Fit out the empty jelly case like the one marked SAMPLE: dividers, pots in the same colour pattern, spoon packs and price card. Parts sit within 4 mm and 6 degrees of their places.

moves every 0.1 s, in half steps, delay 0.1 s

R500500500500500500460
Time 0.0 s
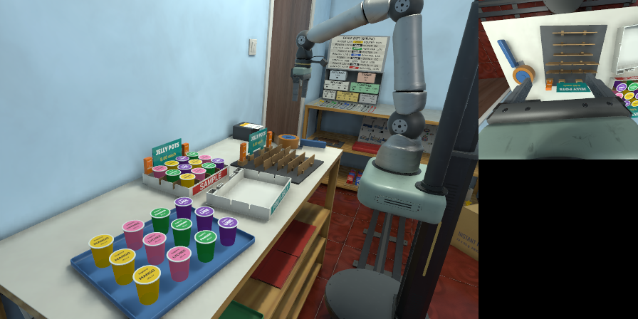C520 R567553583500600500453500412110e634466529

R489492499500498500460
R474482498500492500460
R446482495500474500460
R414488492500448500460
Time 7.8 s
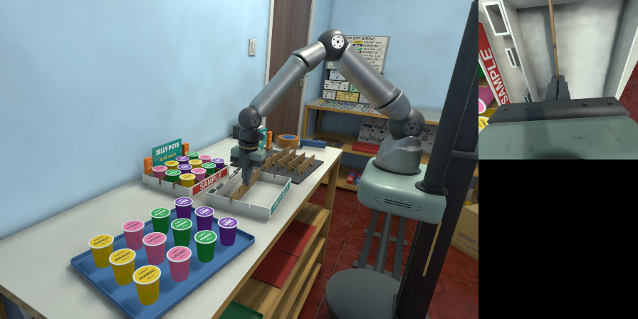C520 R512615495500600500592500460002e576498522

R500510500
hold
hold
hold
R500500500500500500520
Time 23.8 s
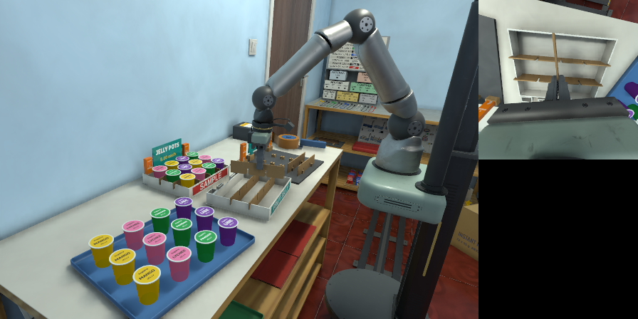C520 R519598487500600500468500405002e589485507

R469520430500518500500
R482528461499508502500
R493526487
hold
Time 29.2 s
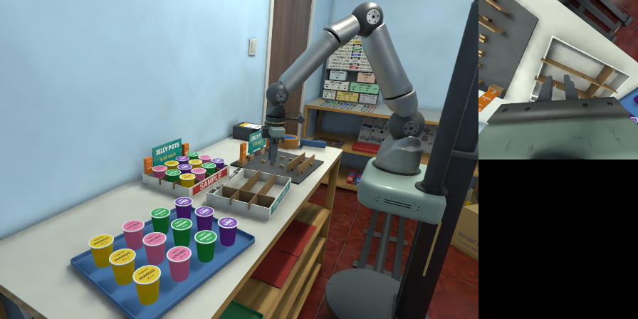C520 R537596514500600500520500402022e603476523

R562500602500450500500
R564500603500450500500
R564500603501448498500
R562500602501448498500
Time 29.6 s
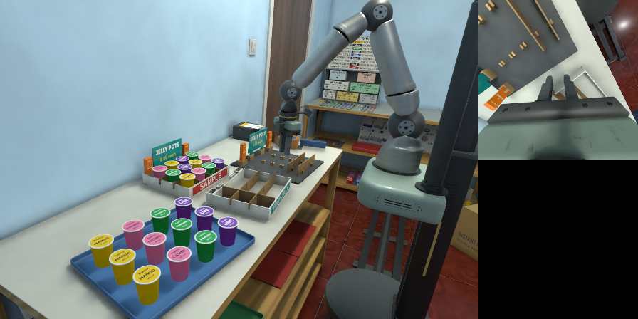C520 R551596536500600500556500417022e614472532

R564502603500448500500
R563504600502450501500
R556510592503462499500
R546516576501474498500
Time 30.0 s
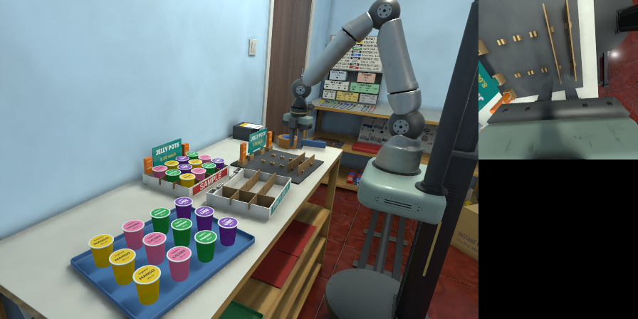C520 R564597558500600500581500441022e622471539

R530524547
R514530521
R503520506
hold
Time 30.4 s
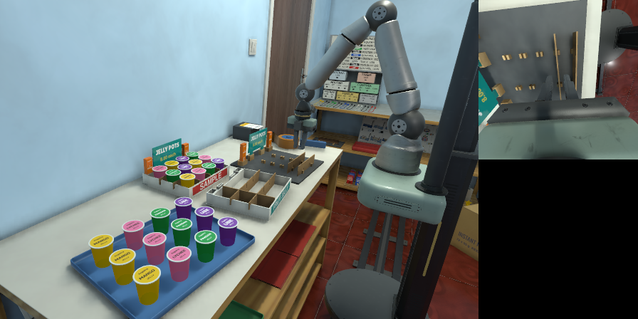C520 R568602565500600500584500446022e621473543

hold
hold
R498518499500498500500
R498536499
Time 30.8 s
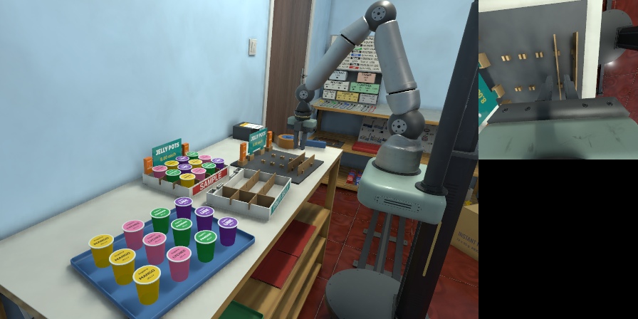C520 R568604565500600500584500446022e620474544

R500548500
R500548500
R500540500
R500530500
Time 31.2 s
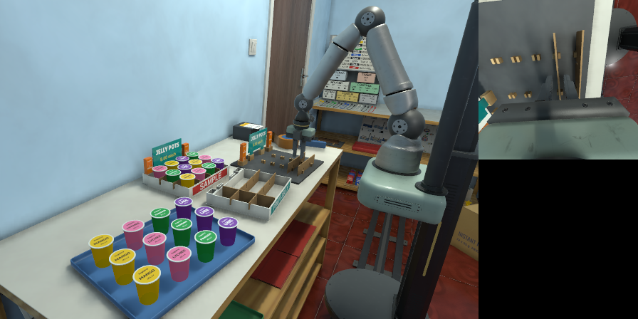C520 R568614565501600500584499446022e613478549

hold
R500504500
hold
hold
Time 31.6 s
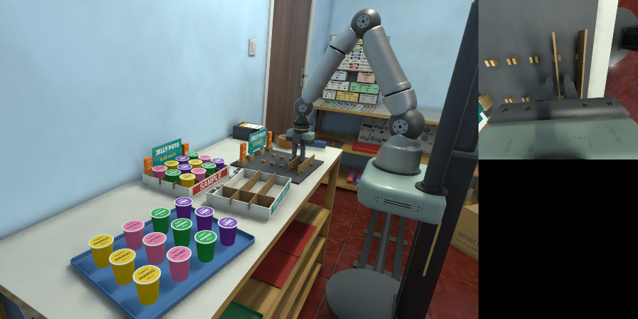C520 R568616565500600500584500447022e611479550

R500500500500500500478
hold
hold
hold
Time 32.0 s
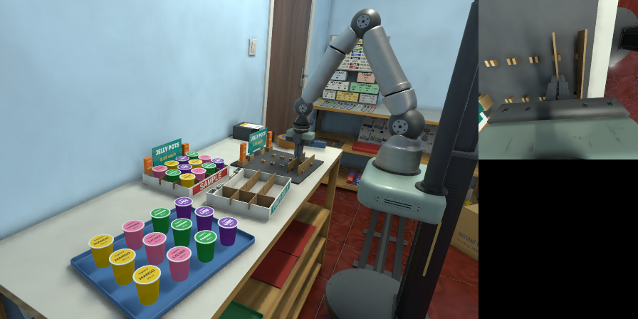C520 R568616565500600500584500447002e611479550

R500496500
R500482500
R498464499
R493442492500502500500
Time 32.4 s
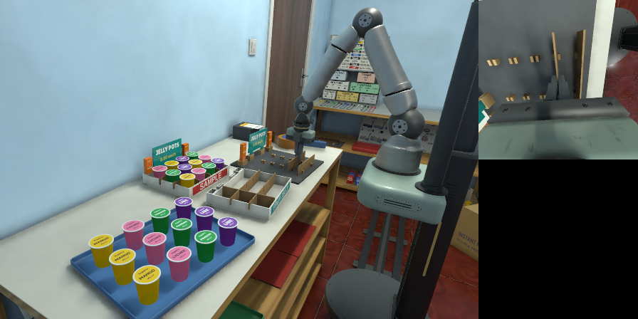C520 R568612565500600500584500446002e614477548

R485430477500510500500
R464438443500530500500
R443454414500550500500
R430474396500560500500
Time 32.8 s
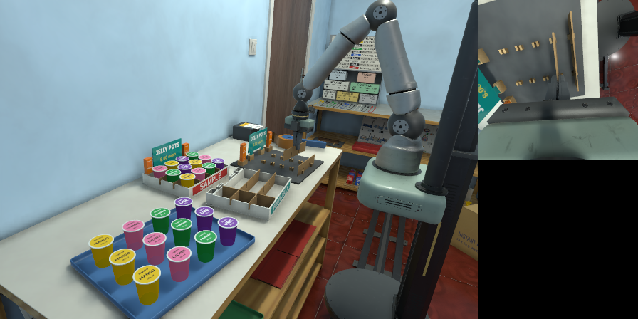C520 R561598553500600501571500429002e618472537

R430488392500564500500
R428496391499566502500
R428500391499566502500
R429502389497566501500
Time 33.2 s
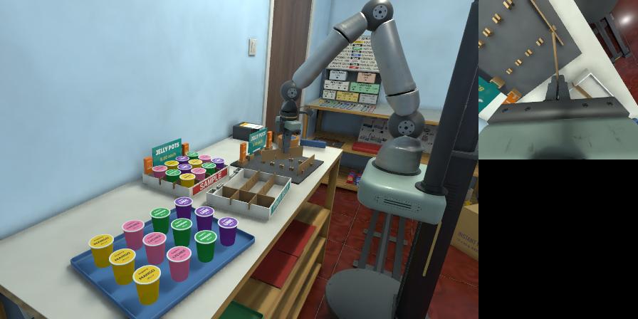C520 R545597529500600501529501404002e609474528

R428500391498566499500
R428500391500566500500
R430504392500564500500
R435510399499556502500
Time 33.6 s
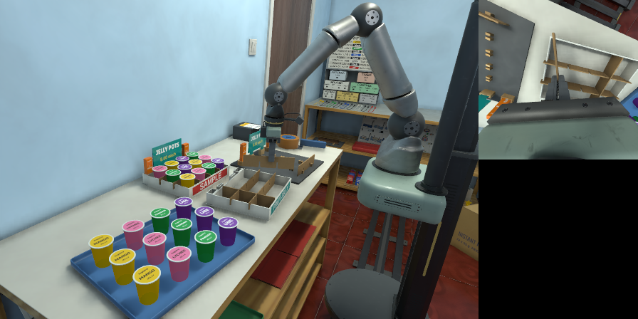C520 R529597504501600500480500402002e597480516

R443516414501542503500
R463526445501522503500
R483530476499508502500
R494520495
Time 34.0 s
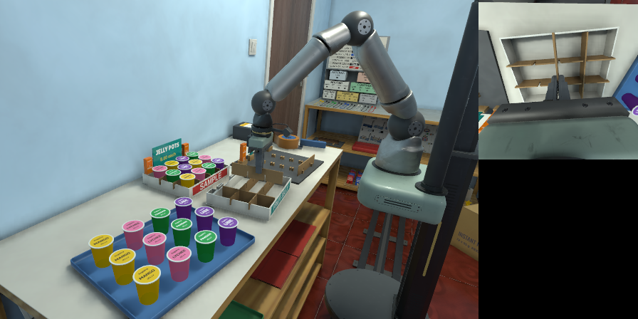C520 R521602491500600500460500408002e589486509

hold
hold
hold
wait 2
R503504499498500495500
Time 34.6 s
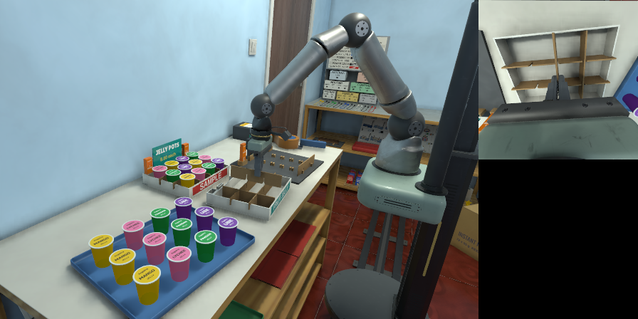C520 R521603491500600500460500408002e588486509

R503508499497500492500
R500512500497500494500
R500512500
R499510502
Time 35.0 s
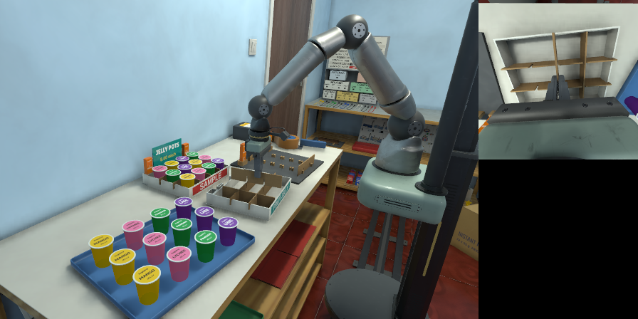C520 R521605491504600498460500408002e586488510

R497510501
R497510501502500501500
R498510499501500503500
R500510500501500503500
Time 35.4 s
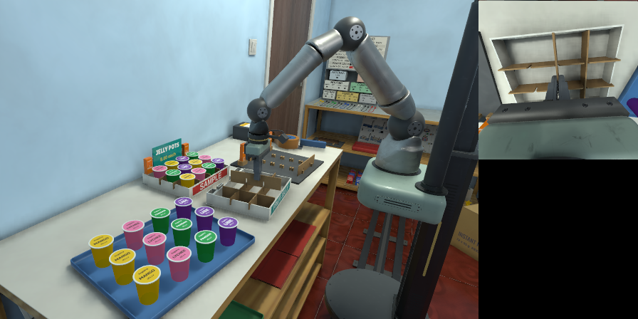C520 R521607491504600499460500408002e585489509

R502510501503500504500
R503510499
R503510499501500503500
R500512500501500503500
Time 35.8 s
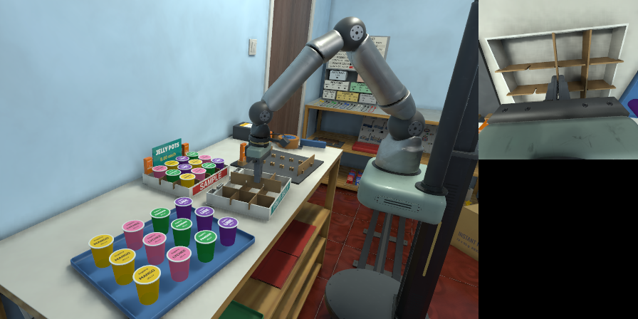C520 R521609491501600500460500408002e585490508

R500510500
R500510500
R500512500
R500512500
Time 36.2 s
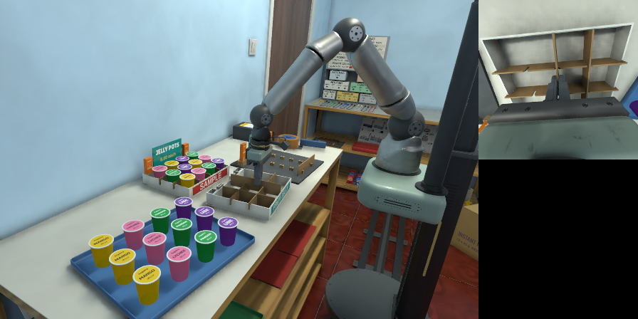C520 R521612491500600500460500408002e584491508

R500510500
R500510500
R500512500
R500512500
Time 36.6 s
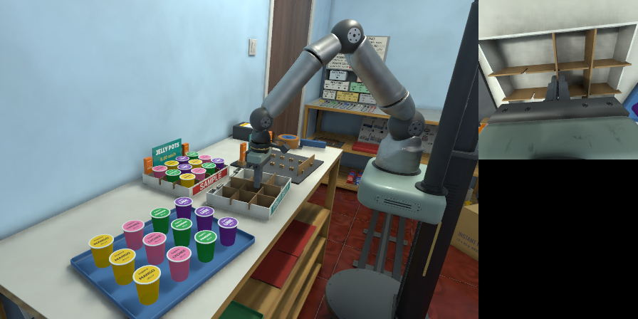C520 R521614491500600500460500408002e582492508

R500512500
R500508500
hold
R500502500
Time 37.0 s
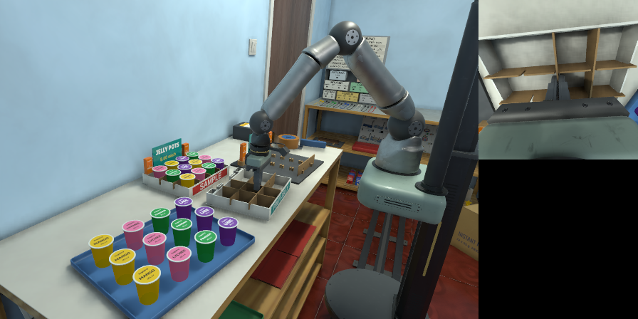C520 R521616491500600500460500408002e582492508

hold
hold
R500502500500500500520
hold
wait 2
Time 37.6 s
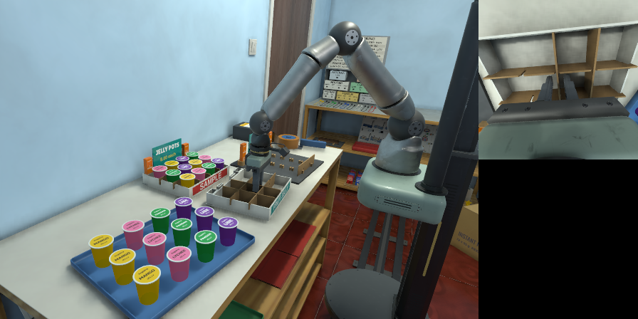C520 R521616491500600500460500408022e581493508

R500492500
R500476500
R502456501
R504442505500498500500
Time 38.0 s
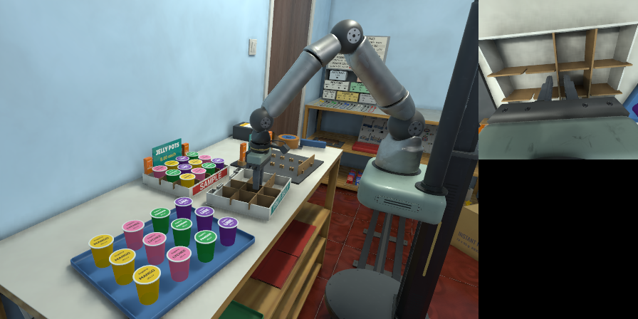C520 R521611491500600500460500408022e584490508

R519436524500488500500
R543438552500470500500
R562448573500454500500
R572468583500446500500
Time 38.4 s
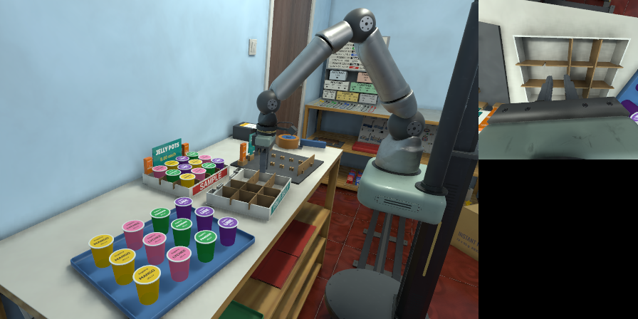C520 R529598501500600500480500402022e596480515

R574486588501442498500
R575494591501442498500
R577498590501442498500
R579500591500442500500
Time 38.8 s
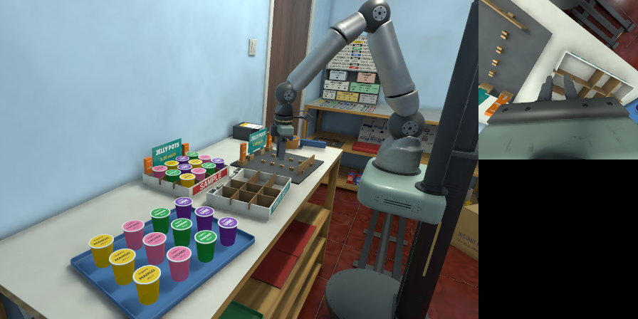C520 R546596521500600500524500403022e610473525

R576500592500440500500
R576500592501440498500
R576502589501442498500
R577504590501442498500
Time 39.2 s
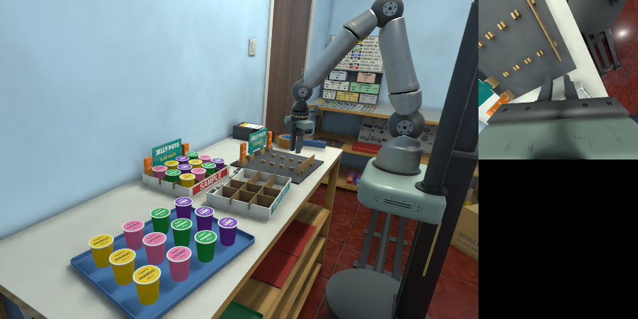C520 R563596541500600500564500423022e622469530

R573506585500448500500
R564512576500460500500
R548520554501476498500
R524528528
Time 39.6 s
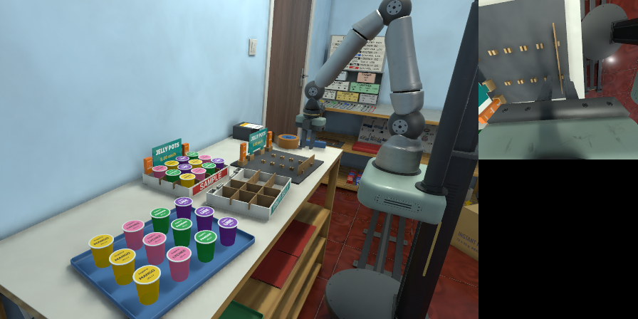C520 R577599557500600500584500446022e627469535

R509526509
R501512503
hold
hold
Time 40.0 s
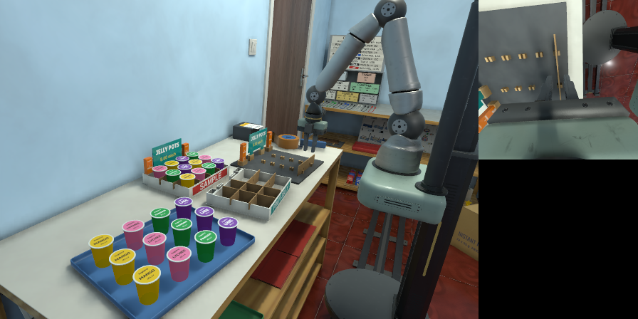C520 R578602559500600500584500446022e625470537

hold
R500516500
R500536500
R500548500
R500548500
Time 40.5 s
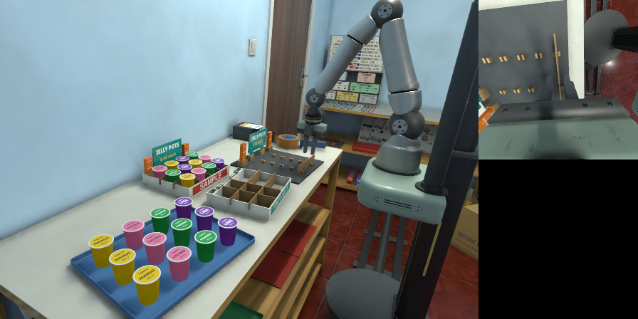C520 R578608559500600500584500446022e620472541

R500540500
R501530498
R501516498
hold
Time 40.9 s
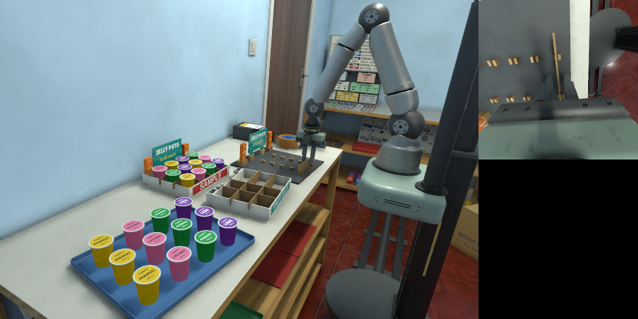C520 R578616558500600500584500446022e615476545

hold
R500500500500498500478
hold
hold
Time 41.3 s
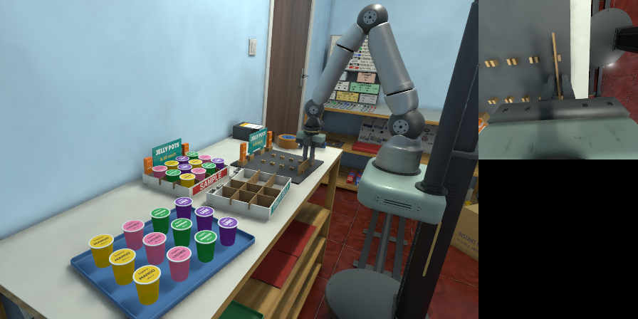C520 R578616559500600500585500447002e615476545

hold
R500496500
R500482500
R498462499500502500500
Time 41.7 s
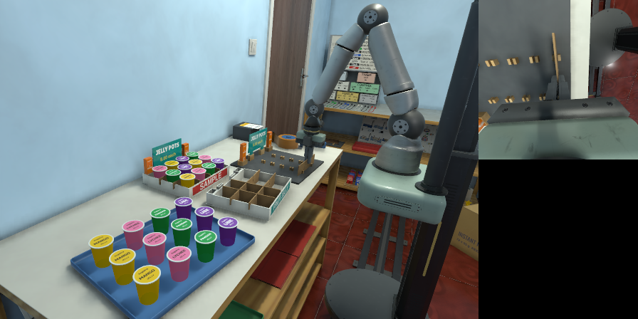C520 R578614559500600500585500447002e616475544

R492442494500504500500
R480430478500512500500
R453436451500536500500
R426454426500562500500
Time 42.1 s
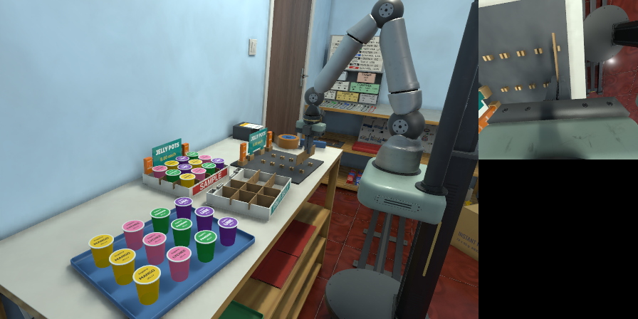C520 R573600553500600501576501435002e624470534

R413474412498574499500
R411488407497578501500
R409498406499580502500
R408500405500580500500
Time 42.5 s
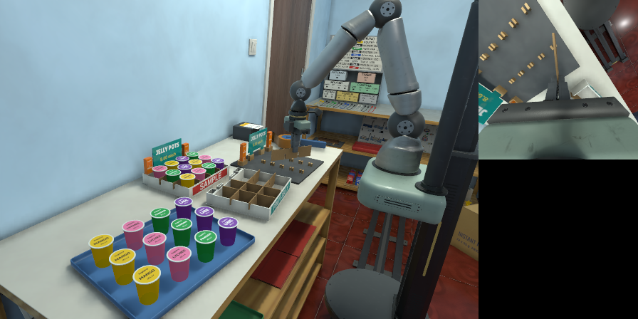C520 R553597533500600500528500404002e614472528

R408502405500578500500
R411504407499576502500
R419510413499566502500
R429516425499552502500
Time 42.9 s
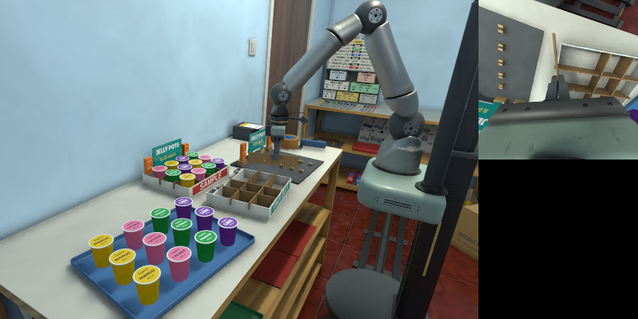C520 R534598512501600500473500404002e600478519

R453526451499530502500
R478530477500510500500
R493520496
hold
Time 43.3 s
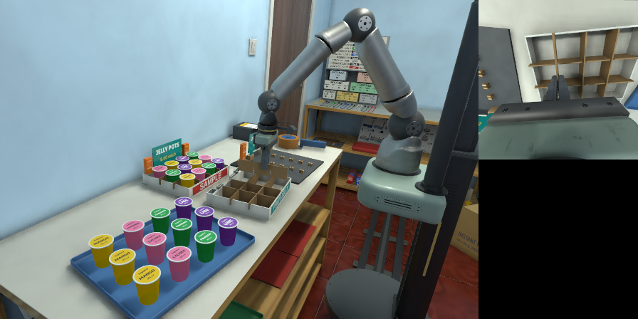C520 R527603505501600500460500408002e592483515

hold
hold
R500500500
R500504500499500497500
R500508500497500494500
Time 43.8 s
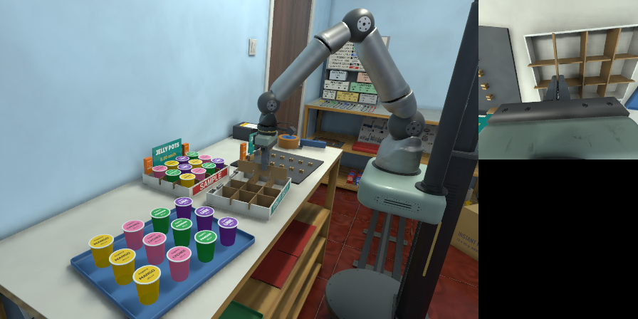C520 R527603506501600500461500408002e592483515

R500510500497500494500
R500512500
R500512500
R497510501
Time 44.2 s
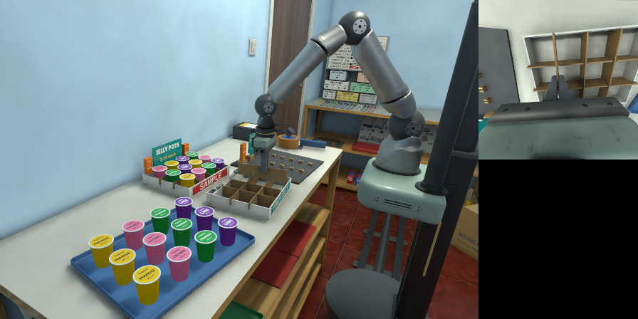C520 R527606506504600498460500408002e590485516

R497508501
R498508499501500503500
R500510500503500504500
R502510501503500504500
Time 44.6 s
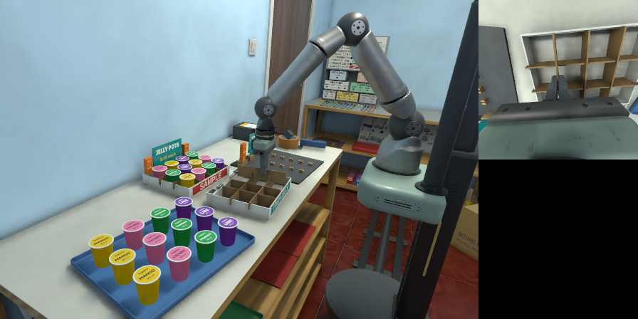C520 R527608506503600499461500408002e589485516

R502512501503500504500
R503510499
R501510498501500503500
R500512500
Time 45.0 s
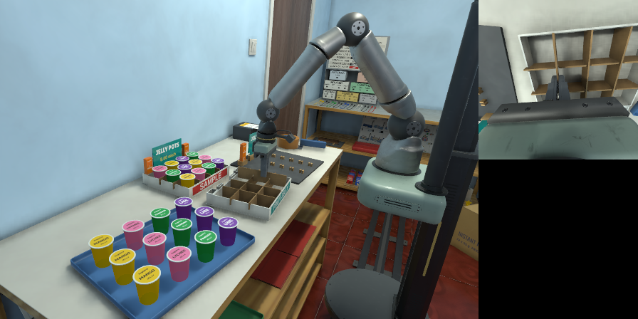C520 R527610506500600500460500408002e589486515

R500512500
R500512500
R500510500
R500510500
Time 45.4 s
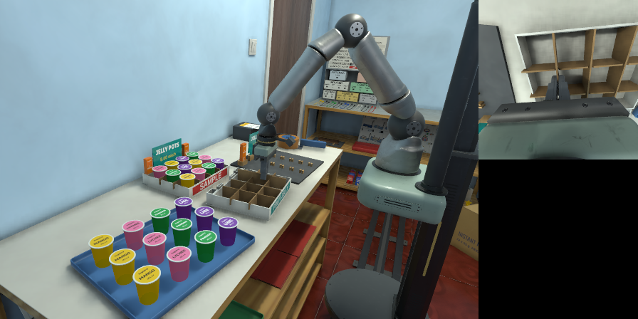C520 R527613506500600500461500408002e587487515

R500512500
R500512500
R500512500
R500510500
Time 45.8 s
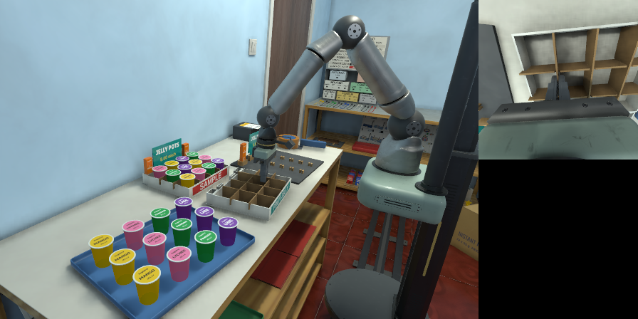C520 R527615506500600500461500408002e586488514

R500508500
hold
hold
R500502500500500500540
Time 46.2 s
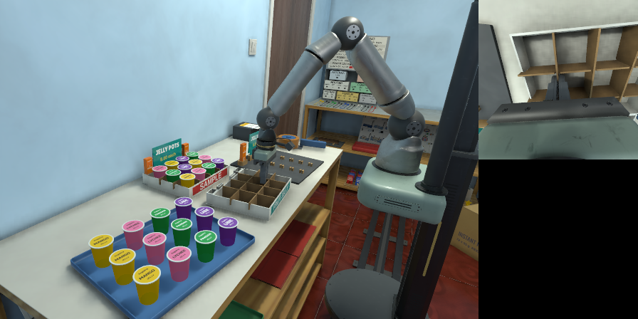C520 R527616506500600500461500408002e585489515

R500502500500500500540
R500500500500500500540
R500500500500500500527
hold
